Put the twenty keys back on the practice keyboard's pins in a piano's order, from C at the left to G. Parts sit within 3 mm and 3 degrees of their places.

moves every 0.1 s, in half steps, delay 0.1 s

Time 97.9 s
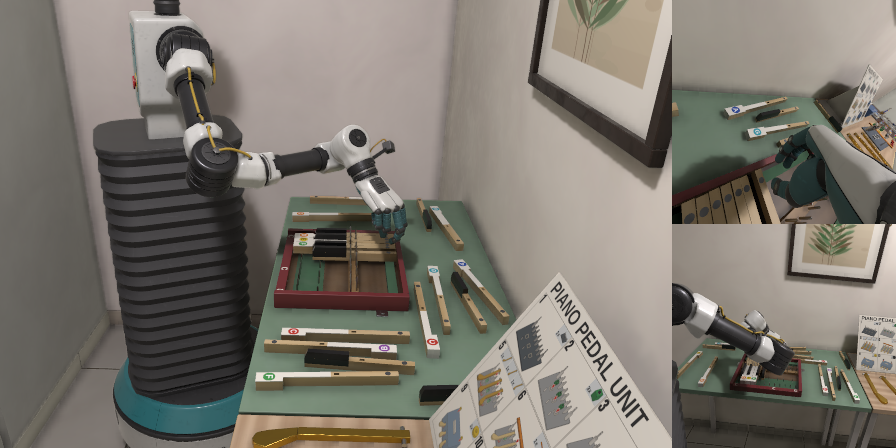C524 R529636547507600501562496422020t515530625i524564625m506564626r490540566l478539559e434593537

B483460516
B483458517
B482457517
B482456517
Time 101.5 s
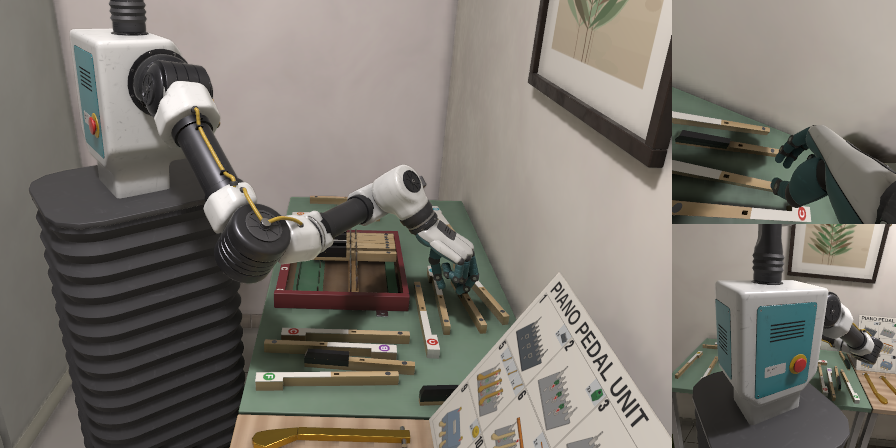C524 R554638498504600501596496473020t515530625i524564625m506564626r490540566l478539559e464594453

R495548530498472500500
R498530515
R499512504500496500500
hold
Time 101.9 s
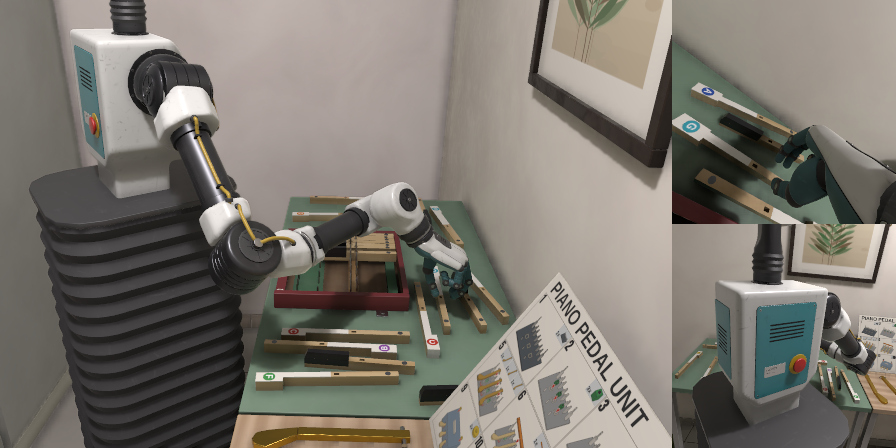C524 R553646504504600500600496495020t515530625i524564625m506564626r490540566l478539559e460604459

R498498500
hold
R499498502
hold
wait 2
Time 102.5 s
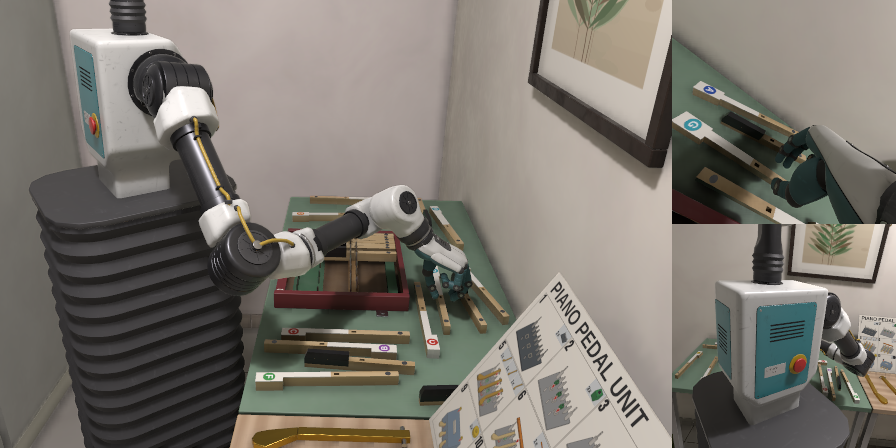C524 R553647504504600500600496495020t515530625i524564625m506564626r490540566l478539559e460604460

R500504500
R500514500
R500526500
R498530500500500498500
R498530500
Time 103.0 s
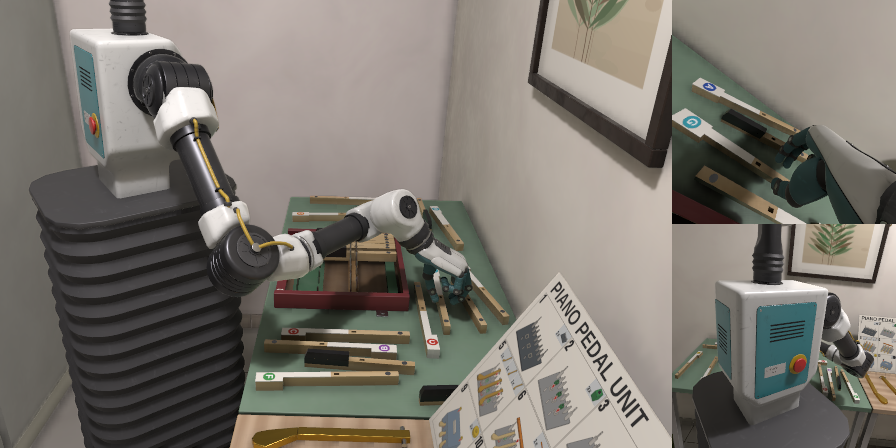C524 R554650504504600500600496495020t515530625i524564625m506564626r490540566l478539559e459606461

R498522500
R500514500
R499506502
hold
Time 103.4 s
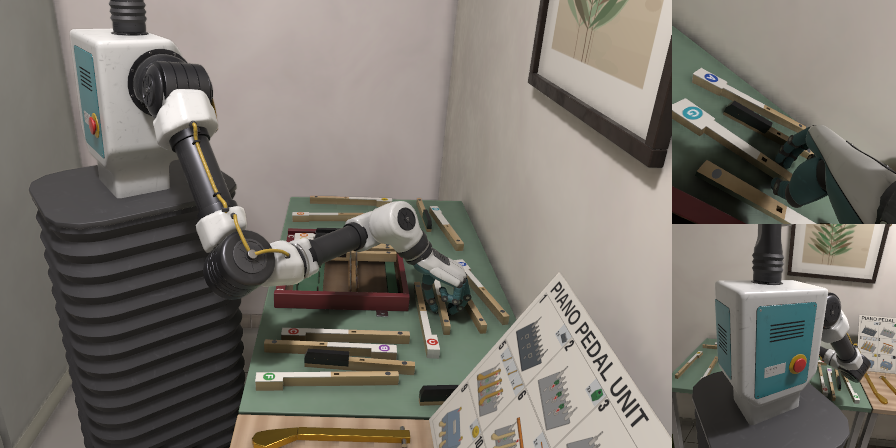C524 R554655504504600500600496495020t515530625i524564625m506564626r490540566l478539559e457610464

R499498502
hold
Rt500506500i500495500m500494500
hold
Rt500506500i500495500m500494500
